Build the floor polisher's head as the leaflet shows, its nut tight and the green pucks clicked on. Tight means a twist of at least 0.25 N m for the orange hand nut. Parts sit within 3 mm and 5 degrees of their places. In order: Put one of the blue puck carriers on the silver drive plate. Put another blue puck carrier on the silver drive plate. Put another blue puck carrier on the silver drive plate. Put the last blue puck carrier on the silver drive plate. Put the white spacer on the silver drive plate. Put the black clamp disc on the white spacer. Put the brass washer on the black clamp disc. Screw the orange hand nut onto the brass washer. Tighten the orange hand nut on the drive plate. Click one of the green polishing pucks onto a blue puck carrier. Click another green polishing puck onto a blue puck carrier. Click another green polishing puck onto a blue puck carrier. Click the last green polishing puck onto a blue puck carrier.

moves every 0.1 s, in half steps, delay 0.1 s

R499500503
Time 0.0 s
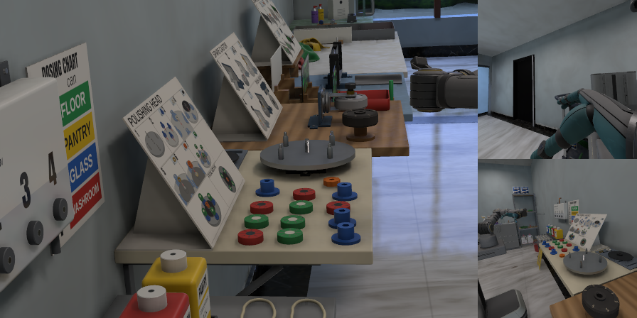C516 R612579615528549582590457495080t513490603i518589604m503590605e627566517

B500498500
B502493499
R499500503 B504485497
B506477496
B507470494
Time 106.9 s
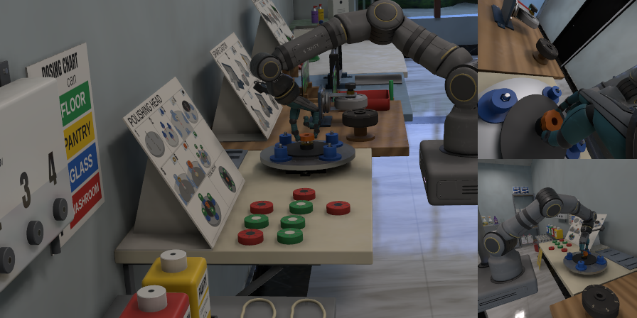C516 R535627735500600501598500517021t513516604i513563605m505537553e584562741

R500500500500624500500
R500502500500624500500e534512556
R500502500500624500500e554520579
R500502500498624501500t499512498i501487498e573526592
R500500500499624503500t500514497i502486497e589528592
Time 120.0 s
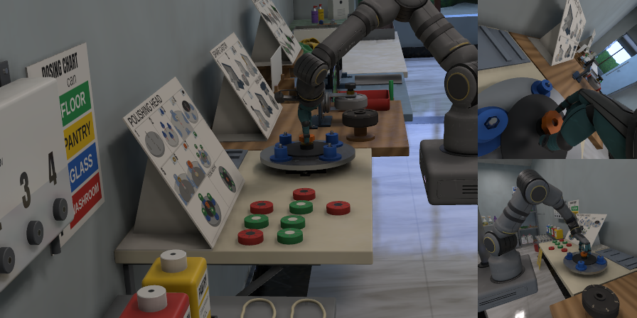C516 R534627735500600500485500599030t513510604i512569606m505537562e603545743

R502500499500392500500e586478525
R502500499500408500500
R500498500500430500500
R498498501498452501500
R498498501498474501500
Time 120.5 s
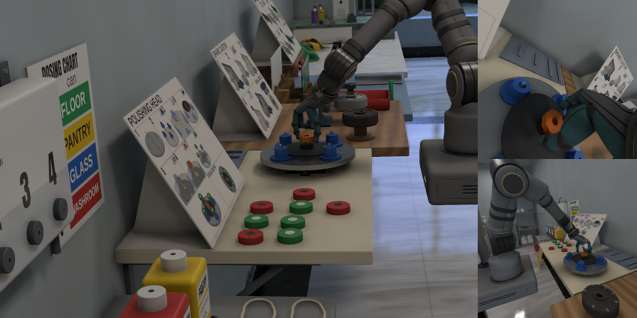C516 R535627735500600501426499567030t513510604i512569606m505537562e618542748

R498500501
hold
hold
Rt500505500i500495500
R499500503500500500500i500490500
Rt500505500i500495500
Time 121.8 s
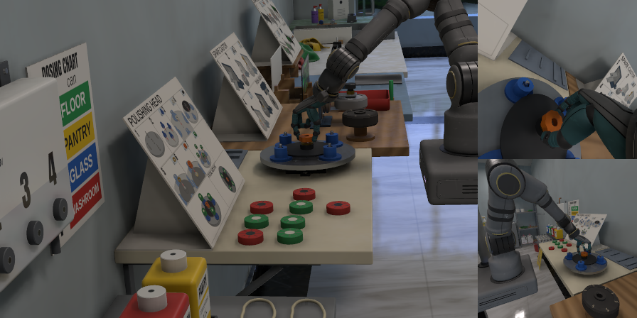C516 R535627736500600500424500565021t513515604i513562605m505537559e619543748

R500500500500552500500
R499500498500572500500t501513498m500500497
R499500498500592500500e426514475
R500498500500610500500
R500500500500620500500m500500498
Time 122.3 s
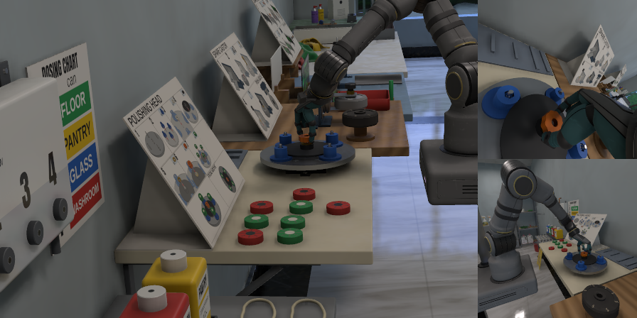C516 R534627736500600500473500596021t512515604i513561605m505537555e606544743

R501500497500624500500
R501500497502624499500e417552487
R501500497502624499500t503513498m500501499
R499500498500624500500
R499500498500624500500
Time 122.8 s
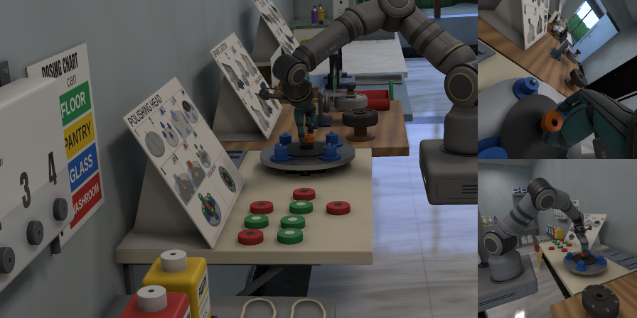C516 R535627736499600501572500569021t512516604i513562606m505538553e589555740

R499500498500624500500
R499500498500624500500
R499500498498626501500
R497500499498626501500
R497500499498626501500e517516538
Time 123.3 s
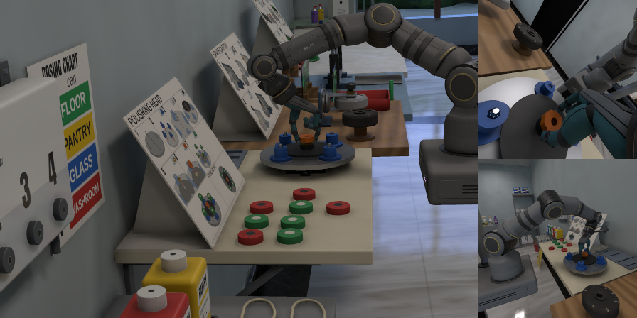C516 R535627735500600501598501478021t514516605i513562606m505538553e584563743

R498500501500624500500e533518557
R498500501498624501500e553522578
R498500501498624501500e574526589
R498500501498624501500e591530591
R498500501498626501500e602534587
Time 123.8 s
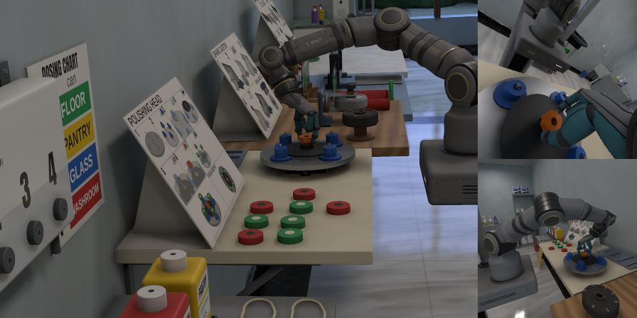C516 R535628735501600502546501411021t514516605i513562606m505538553e597567759

R498500501499626503500e613536576
R498500501499626503500e617526560
R498498501499624503500
R498498501499624503500e601456504
R498500501499616503500e583436485
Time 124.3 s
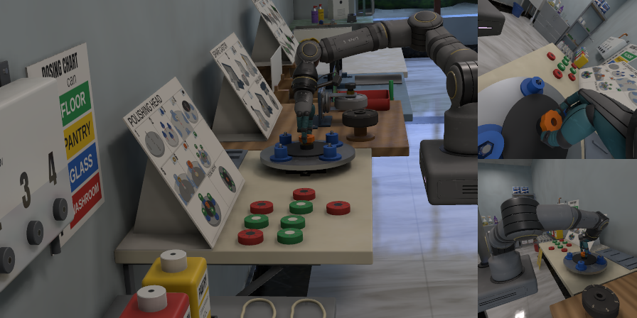C516 R535627735501600501450502413021t513515605i513561605m505538553e621568769

R500500500499604503500
R500500500499582503500
R500500500499560503500
R500500500500538500500
R500500500500520500500
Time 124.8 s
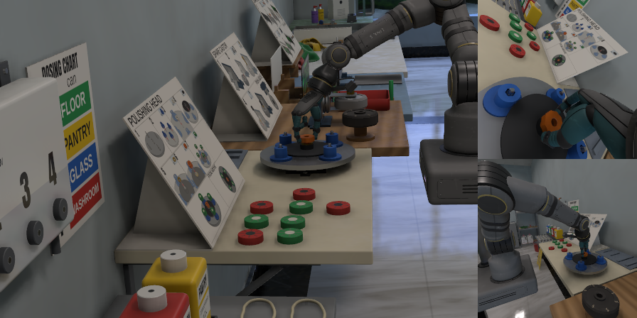C516 R535628735500600501409500458021t513515605i513561605m505538553e629551759

hold
hold
hold
R500500500500494500500t501507499i500493499
R500500500500486500500t500499500i500499500
R498500501500470500500i500501500
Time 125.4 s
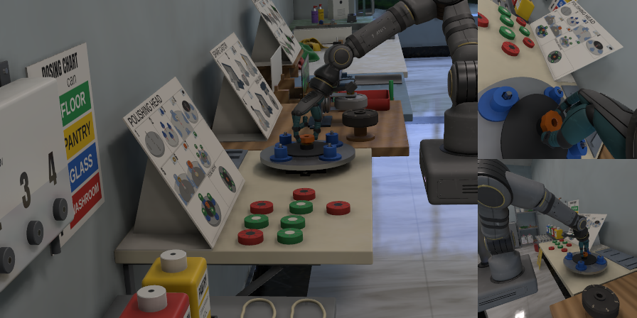C516 R535628735500600501409500459022t512515605i513562606m505538553e629551760

R498500501500454500500t500499500i501501500
R498498501500432500500t500498500i501502500
R498498501500414500500t499497500i500502500
R498500501501396497500t500495500i500505500m500499503
R500502500501386497500t500497500m500499506
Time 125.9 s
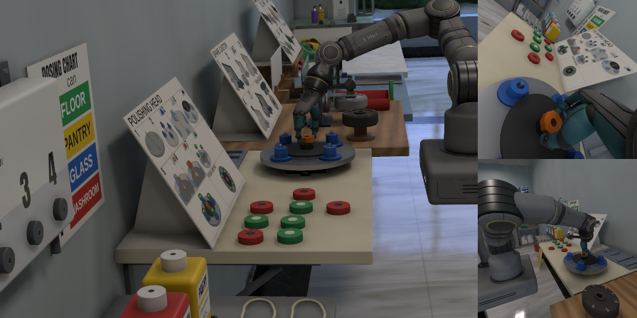C516 R535627735500600501438500421027t513511605i513565606m505538553e623570770

R500502500499380498500t500499500m500499506
R500500500499378498500m500500505
R499498498500376500500m500500504
R499498498502378499500t500501500
R499500498502378499500
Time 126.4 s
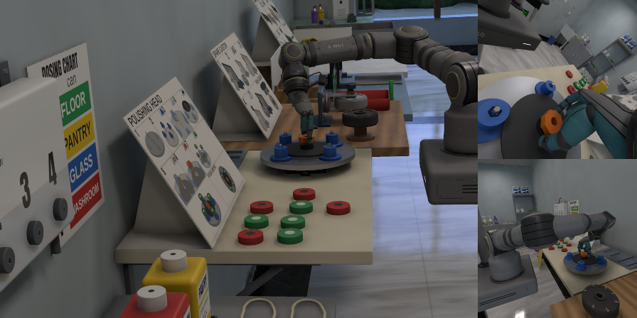C516 R535628735499600500529500404030t513509605i513569606m505536561e600580766

R499500498503378498500
R499498498502378499500e429472432
R500498500502378499500e447440427
R498496501503378501500e464422424
R498496501503378501500e481416426
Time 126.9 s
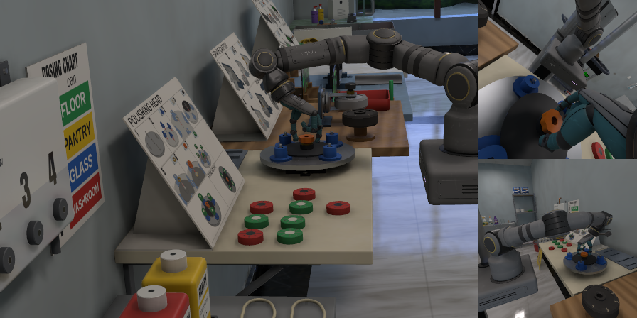C516 R535628735500600500595500469030t513510605i513569606m505536562e585573751

R500496500503378501500e495416431
R501496502502378499500e511420443
R501496502500378500500e526428460
R501498502499378498500
R501498502500378500500
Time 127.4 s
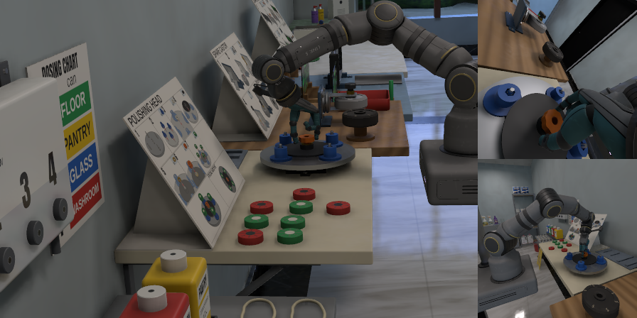C516 R534628735499600500579500561030t513510605i513569606m505536562e587556740

R500498500500378500500
R500498500500378500500
R500498500502378499500e578450511
R500500500500378500500
R500500500500380500500
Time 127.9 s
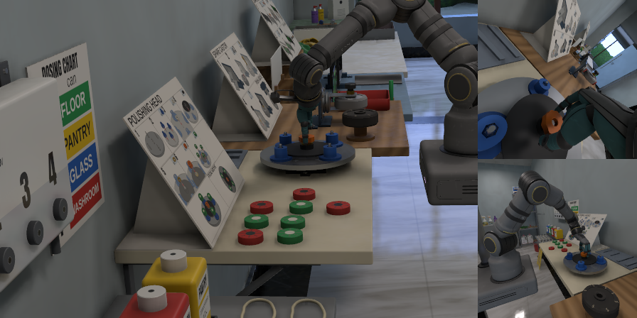C516 R534627735500600500494500600030t513510605i513569606m505536562e603544741

R502500499500392500500e586472518
R502498499500408500500
R500498500500432500500
R499498503498452501500
R498500501498474501500
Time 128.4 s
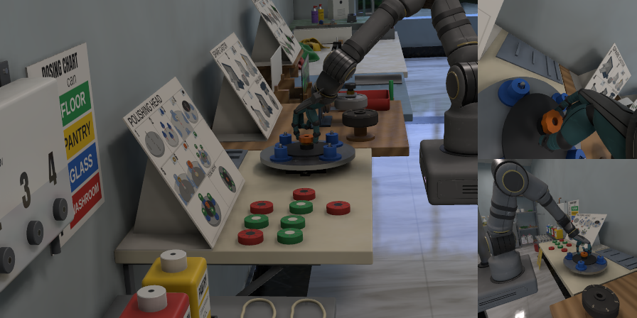C516 R535627735500600501428499569030t513510605i513569606m505536562e618540745

R498500501
hold
hold
hold
Rt500505500i500495500
Rt500510500i499490500
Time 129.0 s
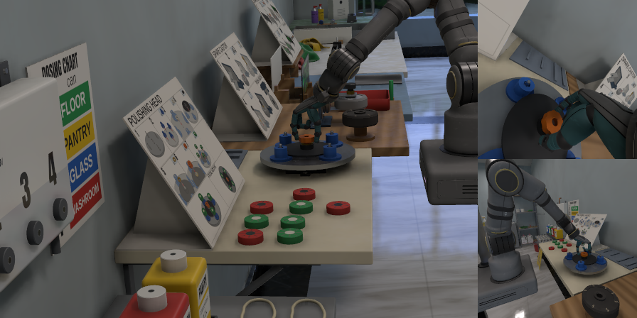C516 R535627735500600500422499563030t513510605i513568606m505536562e620541746

Rt500504499i500496499
hold
Rt500504499i500494499
Rt501510499i501488499m500500498
Rt501514498i501484497m500500497
hold
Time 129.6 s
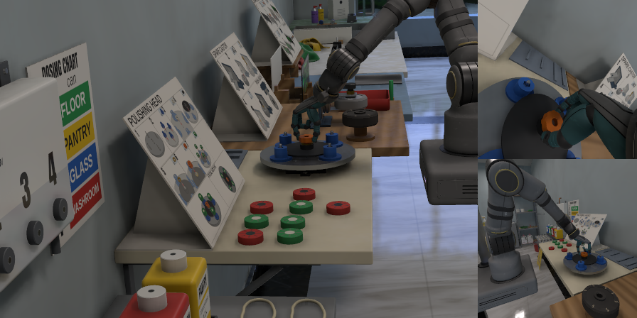C516 R535627735500600500423499563021t513516604i513562605m505536560e620541746

R500500500500510500500i502485497m500500497
R500500500500528500500t501514497
R500500500500550500500m500500497
R500500500500572500500
R498500501500592500500e426518483
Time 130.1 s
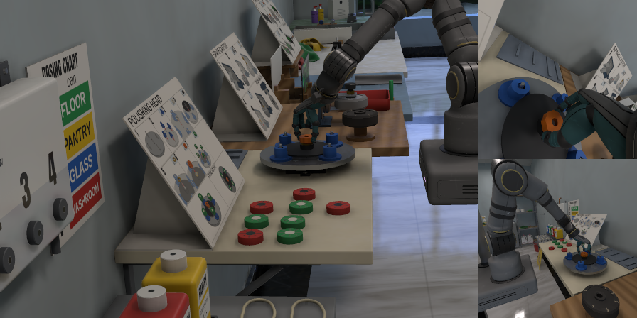C516 R535628735500600500443500582020t512516604i514562605m505537556e614540742

R498500501500610500500m500500498
R500500500500620500500
R500500500502624499500
R500500500501624497500t503514498m500501498
R500500500499624498500e429558497
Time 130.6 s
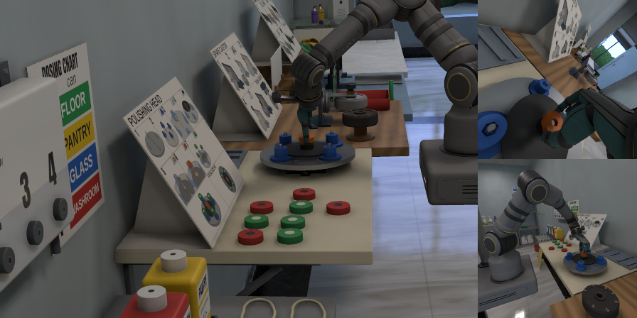C516 R535628736500600500540500592021t512516604i514562606m505537554e594549739

R500500500500624500500
R500500500500624500500
R499500498500624500500
R499500498500622500500
R500500500500622500500
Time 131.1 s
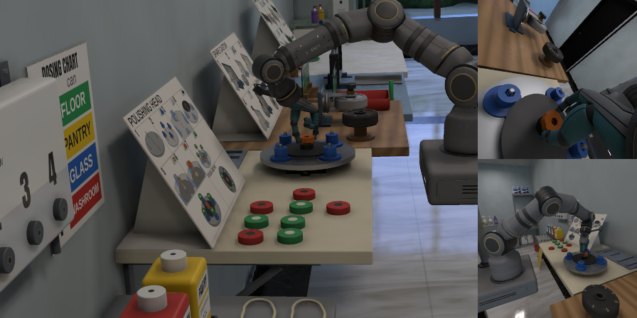C516 R535628735500600501596500527021t513517605i514563606m505538553e584560740

R500500500500624500500
R500500500500624500500e517516541
R500502500500624500500e536520563
R500502500498624501500e556524583
R500500500498624501500e575528591
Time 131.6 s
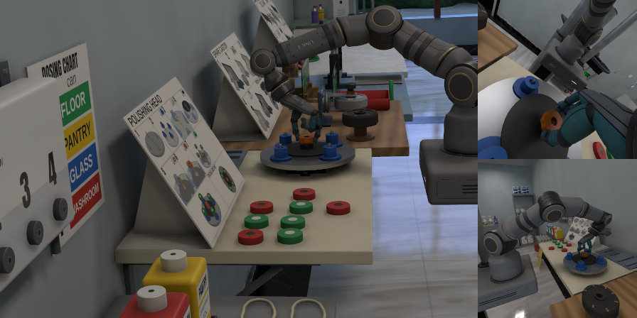C516 R535628735500600501576501435021t514516605i514562606m505538553e589565751

R500500500498624501500e589530592
R500500500500624500500e602534587
R500500500501624502500e611538577
R498500501501624502500e614536562
R497500499499624503500e610504536
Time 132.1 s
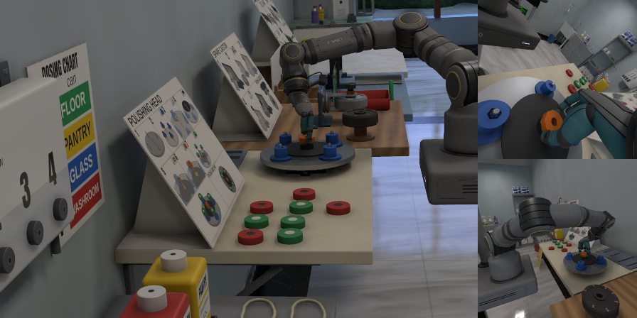C516 R535628735501600502488502401021t513516605i514562606m505538553e612572769

R497498499499624503500
R500500500499618503500
R500500500498604501500
R500500500497582502500
R498500501498560501500
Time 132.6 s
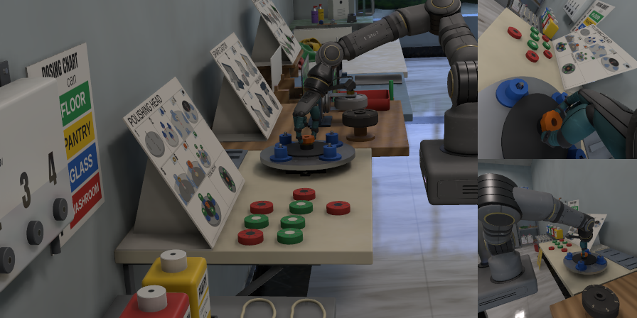C516 R535628735500600501417501445021t512516605i514562606m505538553e628556763

R498500501498538501500
R498500501500520500500t504514497i500486497
hold
hold
hold
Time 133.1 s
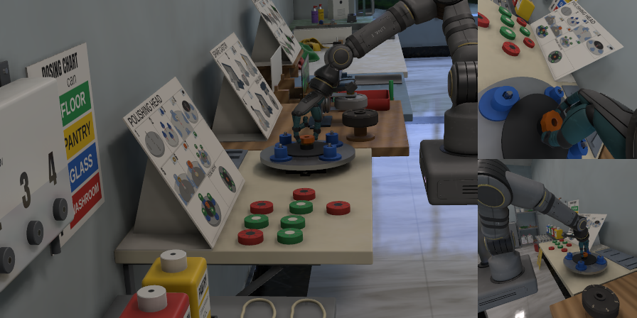C516 R535628735500600500408500460021t512516605i513562605m505538553e628549758

R498500501500494500500t502507499i501493499
R498500501500486500500t499500500i501500500
R498500501500472500500t500499500i500501500
R498500501500454500500t500499500i500502500
R500500500500432500500t500498500i500502500
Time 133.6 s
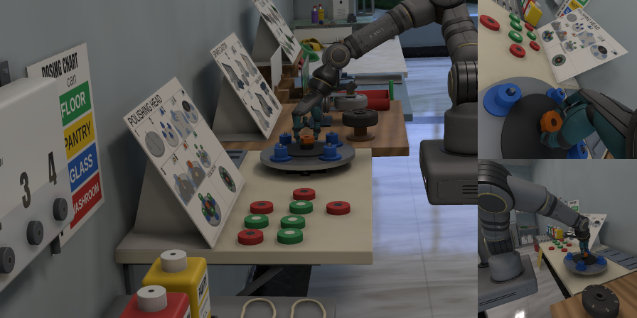C516 R535628735500600501419500441025t513513605i513564606m505538553e628556763

R498500501500414500500t499497500i500503500
R498500501500398500500t500495500i500505500m500499503
R498500501501386497500t500497500m500499506
R499500498501380497500m500499506
R499500498501378497500m500500505
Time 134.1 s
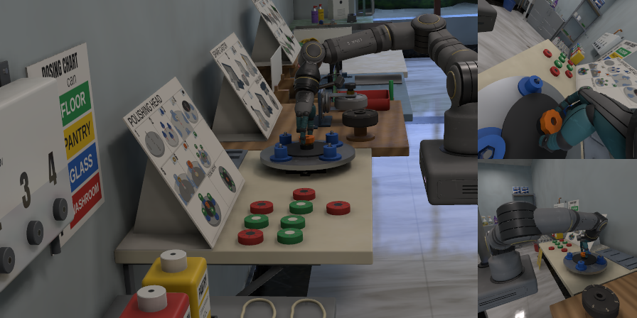C516 R535628736500600501481501402030t513509605i513569606m505536558e614575771

R499500498500378500500m500500504
R500500500500378500500t500501500i499500500
R499498498502378499500
R499498498503378498500
R499498498503378498500e427478433
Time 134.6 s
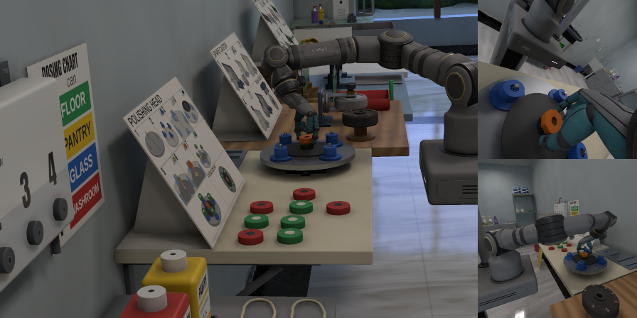C516 R535628735499600500576500436030t513510605i512569606m505536562e592581761

R500498500502378499500e447450431
R500496500502378499500e463426427
R500496500503378501500e480416429
R500496500503378501500e494412430
R501498502502378499500e510422446
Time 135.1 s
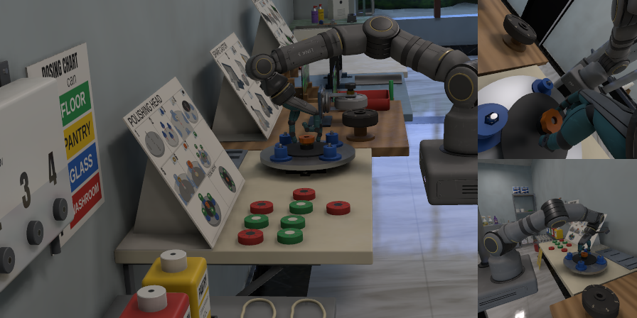C516 R535628735499600500599501517030t513510605i512569606m505536562e584566745

R501498502502378499500
R501498502499378498500
R498498501499378498500
R500498500500378500500
R500498500500378500500
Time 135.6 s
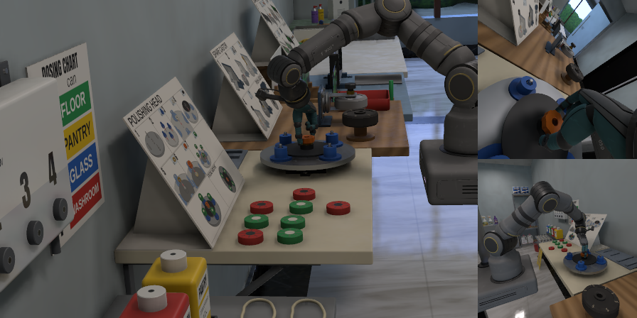C516 R534628735500600500541500591030t513510605i512569606m505536562e592553742

R502498499500378500500e577452518
R500498500500378500500
R500500500500382500500
R500500500500394500500e587480527
R500500500500408500500
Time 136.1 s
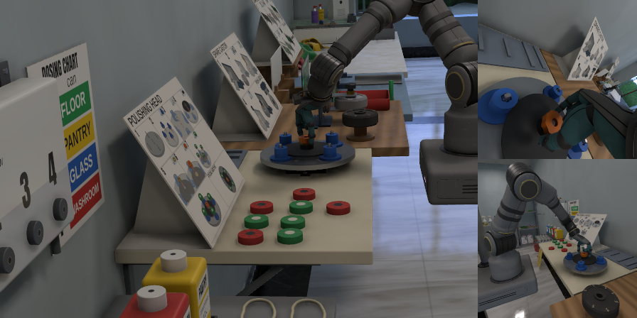C516 R535628735500600501444499583030t513510605i512569606m505536562e611544746

R500498500500430500500
R501498502498452501500
R498498501498474501500
hold
R498500501
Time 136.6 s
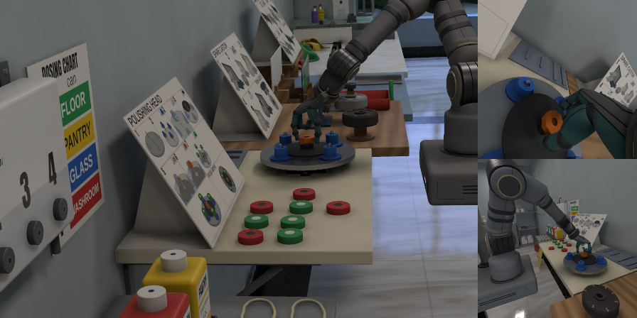C516 R535628735500600501423499563030t513510605i512569606m505536562e619544750

hold
hold
R499500503500512500500t500505500i500495500
R498500501500524500500t500511500i500489500
R498500501500532500500t500511500i500488500
R500500500499532498500t500502500i500496500
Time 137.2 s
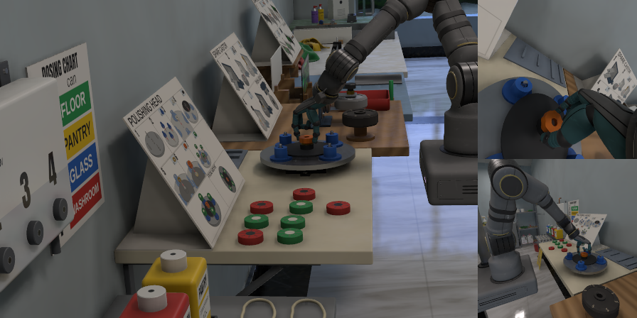C516 R535628735500600500431499572022t512515605i512564606m505536562e617543748

R500500500500532500500t502513497i502485496m500500499
R500500500500532500500t504527492i504473491m500500497
R500500500500534500500t505536486i505465485e471504494
R500498500500534500500m500500497
R500498500500534500500t507536486i505464484m500500497
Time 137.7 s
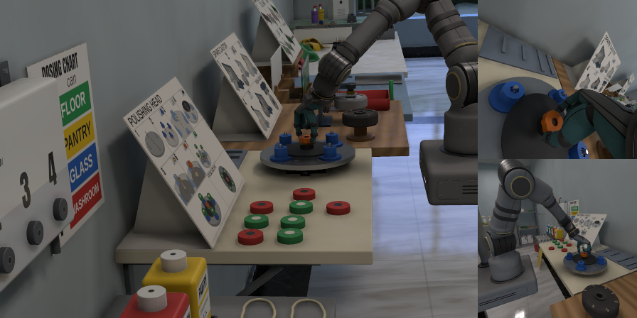C516 R535628735500600500454500589019t509518604i515562606m505536558e611544746

R500498500500532500500
R500498500500532500500t510535486m500500497
R500498500500534500500
R500498500500534500500
R500498500500534500500t511535485m500500498
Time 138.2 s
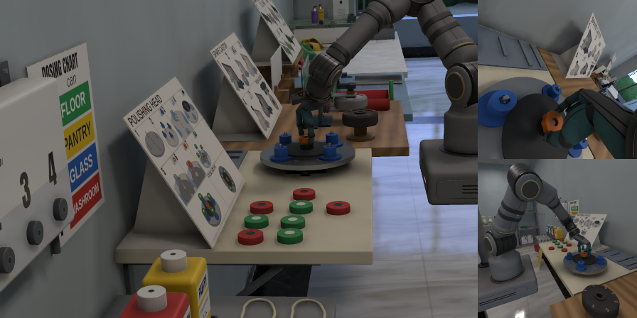C516 R534628735499600500476500597019t508518604i514562605m505536555e605545744

R500498500500534500500
R500498500500532500500
R500498500500526500500m500501499
R500498500499518498500
R500498500499514498500
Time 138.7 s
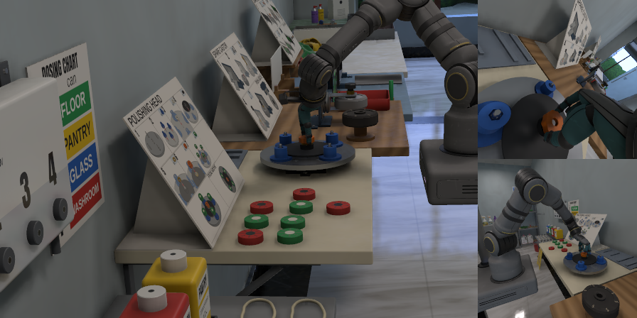C516 R534628735500600500497500600019t508518604i514562605m505537553e600547743

R502498499500512500500t513535485
R502498499500512500500
R500498500500512500500
R500498500500514500500
R500498500500514500500
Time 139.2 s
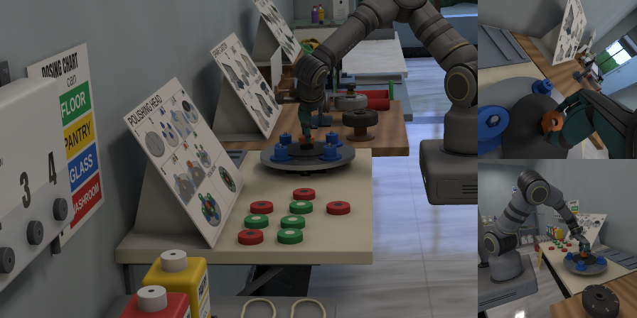C516 R535628735500600501506499600019t509518604i514562605m505537553e598548742

R500498500500514500500t514536485
R500498500500512500500
R500498500500512500500
R500498500500514500500
R500500500500500500500
